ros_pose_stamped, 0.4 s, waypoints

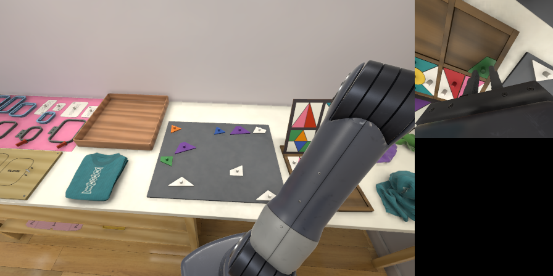R 275 -340 39, 0 -1 -100, -40 92 -1, 25. Base. Camera 17 130 690, 66 -19 -73, -28 -96 0
pose: {position: {x: 0.2748, y: -0.3399, z: 0.0388}, orientation: {x: 0.206, y: -0.979, z: 0.003, w: 0.000}}
gripper: {position: 0.0252}
base: {forward: 0.0000, left: 0.0000, turn_left: 0.000}

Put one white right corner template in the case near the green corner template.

pose: {position: {x: 0.3208, y: -0.3088, z: 0.0610}, orientation: {x: 0.204, y: -0.979, z: 0.004, w: 0.000}}
base: {forward: 0.0002, left: 0.0002, turn_left: 0.000}
